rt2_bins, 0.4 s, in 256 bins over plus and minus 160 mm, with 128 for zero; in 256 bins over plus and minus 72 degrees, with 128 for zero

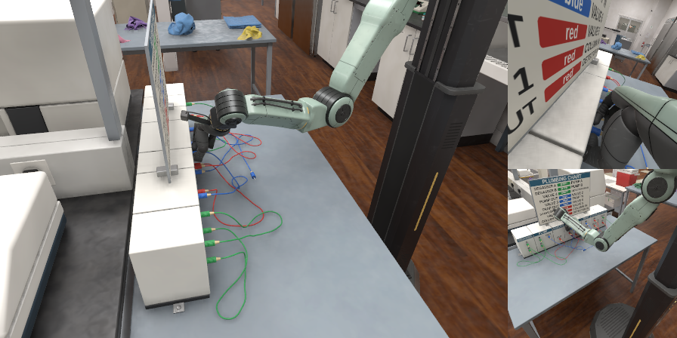R 683 71 110, 36 0 -93, -1 -100 0, 8, tips 21 37 128, 23 77 130, 8 52 84, -13 50 74. Base. Camera 668 950 680, -15 -80 -58, -98 18 0

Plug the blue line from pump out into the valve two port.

0 123 128 130 128 128 128 255 129 136 125 130 118 125 128 129 126 128 128 127 128 128 128
